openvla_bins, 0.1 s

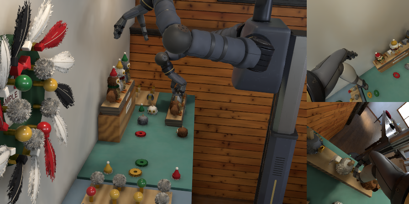R 133 -35 1944, -8 94 33, 99 12 -8, 3, tips 15 34 123, 16 59 125, 7 45 63, -10 43 55, -22 42 51. L -86 -265 1453, -5 93 37, 98 12 -16, 96, tips 15 12 123, 21 -106 124, 4 -106 125, -13 -107 122, -28 -104 102. Base. Camera 775, 5 -93 -37

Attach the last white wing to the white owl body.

128 129 128 128 128 128 0 128 128 128 128 128 128 128 128 128 128 128 128 128 128 128 128 128 128 128 128 128 255 128 128 128 128 128 128 128 128 128 128 128 128 128 128 128 128 128 128
